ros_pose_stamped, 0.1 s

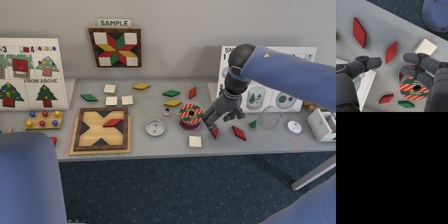R 657 -291 81, 1 0 -100, -61 80 -1, 41, tips 0 -32 159, 15 31 160, -15 31 160. Base. Camera 78 -155 859, 59 8 -80, 23 -97 7
pose: {position: {x: 0.6573, y: -0.2910, z: 0.0813}, orientation: {x: -0.320, y: 0.947, z: -0.003, w: 0.003}}
gripper: {position: 0.0409}
thumb: {thumb_x: 0.0000, thumb_y: -0.0324, thumb_z: 0.1587}
index: {index_x: 0.0152, index_y: 0.0311, index_z: 0.1604}
middle: {middle_x: -0.0152, middle_y: 0.0311, middle_z: 0.1602}
base: {forward: 0.0000, left: 0.0000, turn_left: 0.000}

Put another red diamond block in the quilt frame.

pose: {position: {x: 0.6577, y: -0.2915, z: 0.0771}, orientation: {x: -0.320, y: 0.947, z: -0.003, w: 0.003}}
thumb: {thumb_x: 0.0000, thumb_y: -0.0320, thumb_z: 0.1587}
index: {index_x: 0.0152, index_y: 0.0312, index_z: 0.1603}
middle: {middle_x: -0.0152, middle_y: 0.0309, middle_z: 0.1601}
base: {forward: 0.0000, left: -0.0001, turn_left: 0.000}
